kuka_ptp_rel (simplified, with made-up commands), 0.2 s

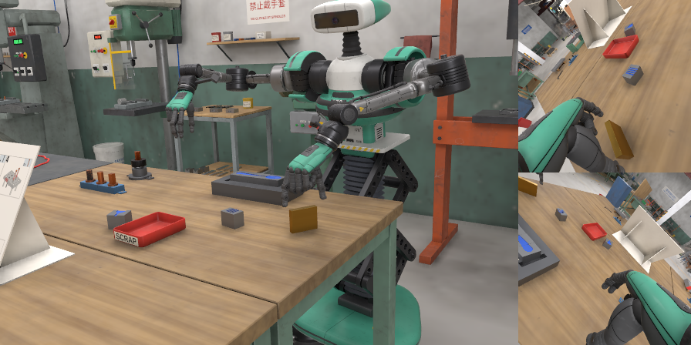R joints 85 80 -69 103 91 -63 -2, 520 -346 179, 0 0 -100, 91 42 0, 78, tips 15 0 124, 24 93 126, 6 94 125, -10 40 66, -22 40 59. L joints 106 52 -111 81 93 -41 8, 632 265 82, -1 0 -100, -93 37 1, 62, tips 15 6 124, 15 -99 125, 6 -44 74, -10 -40 66, -22 -39 59. Torso joints 255. Base. Camera 1507 1009 444, -68 -69 -25, -70 71 -5

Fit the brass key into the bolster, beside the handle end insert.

R: GRIP(78.4)
L: PTP_REL {A1 -1.69, A2 -0.65, A3 0.03, A4 -1.03, A5 -0.39, A6 1.40, A7 -0.17}
L: GRIP(54.7)
L: SET_thumb({thumb_x 0.1, thumb_y -2.2, thumb_z 0.2})
L: SET_index({index_x -0.1, index_y 3.4, index_z 0.3})
